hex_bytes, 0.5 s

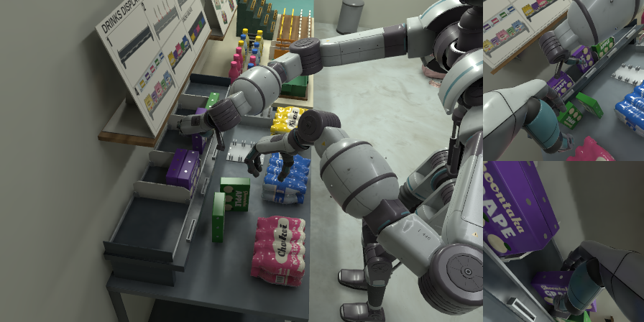R -117 872 1117, 8 78 62, -99 0 14, 52, tips 21 22 153, 30 94 154, 6 94 154. L 124 782 828, -1 100 -2, 92 0 -39, 52, tips 21 -21 153, 30 -94 155, 6 -94 155. Base. Camera 1089, 3 67 74, 100 -5 0

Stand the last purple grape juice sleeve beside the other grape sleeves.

800800800800800800B1D8018498018007B57FF8007AA8008008008008008008008F6800800800800800800800800800800800800
